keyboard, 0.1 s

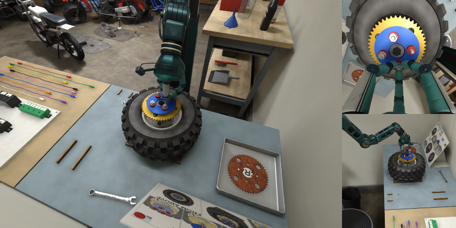R -1 395 417, 0 100 0, 26 0 97, 12, tips 0 -13 153, 13 7 153, -13 7 153. Base. Camera 615, 1 77 64, 100 -1 0

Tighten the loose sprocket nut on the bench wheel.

> e2 x12 thumb 0 2 -1 index 1 1 -1 middle -2 1 -1
